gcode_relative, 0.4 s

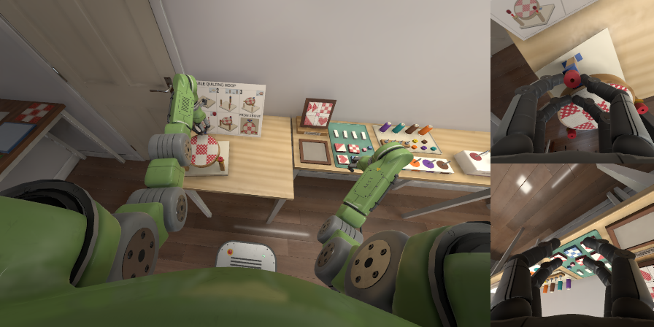R 513 -488 993, 33 -22 -92, 56 83 0, 34, tips 18 -25 146, 18 25 146, -18 25 147, -18 -25 146. L 655 294 1021, 0 -1 -100, -43 -90 0, 20, tips 19 18 147, 18 -19 147, -18 -7 143, -18 8 143. Base. Camera 102 6 1663, 51 5 -86, 10 -99 0

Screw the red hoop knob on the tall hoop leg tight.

T1 G91 G1 X0.0 Y0.0 Z0.0 A0.0 B0.0 C0.0 S33.8
T2 G91 G1 X0.8 Y-1.1 Z1.6 A1.5 B2.5 C0.8 S22.4
T2 M100 (thumb) 0.0 9.2 3.0
T2 M100 (index) -1.0 -12.3 4.0
T2 M100 (middle) 0.0 -0.3 0.1
T2 M100 (ring) 0.0 0.9 0.0
